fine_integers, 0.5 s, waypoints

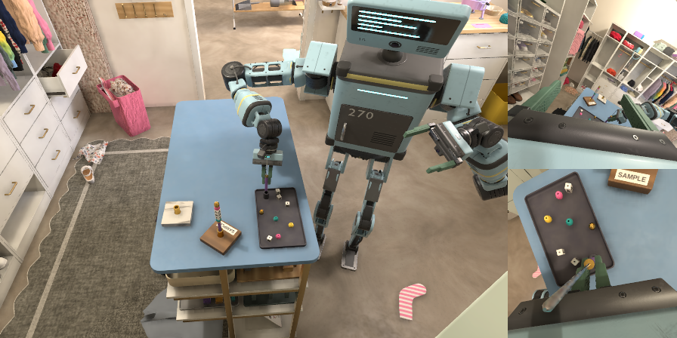R 392 -338 97, 40 9 -91, 23 -97 0, 11. L 445 118 430, 60 -80 -7, -76 -59 27, 110. Base. Camera 1242 -81 1046, -67 -24 -71, -34 94 -1
39234,-33750,9732,-30060,-3558,-6443,1078,44504,11753,43007,17667,-5961,14336,11000,0,0,0

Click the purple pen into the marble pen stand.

41785,-37685,14475,-30656,-546,-6580,0,44514,11753,42990,17673,-5960,14332,11000,9,32,-2
